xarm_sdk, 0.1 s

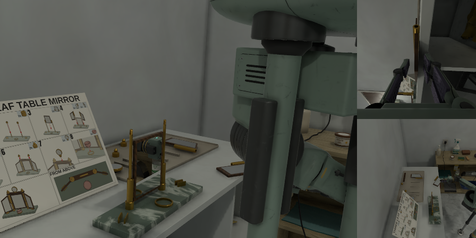R 586 -421 4, 87 49 3, 4 -1 -100, 34. Base. Camera -202 530 428, 78 -59 -21, -59 -81 5
arm.set_servo_cartesian([586.1, -421.4, 4.0, -88.2, -1.6, -60.7])
arm.set_gripper_position(238)
base.move(0.0, 0.0, 0.0)

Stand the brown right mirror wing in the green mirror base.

arm.set_servo_cartesian([588.3, -419.9, 4.2, -88.4, -1.9, -61.0])
arm.set_gripper_position(0)
base.move(0.0, -0.2, 0.0)
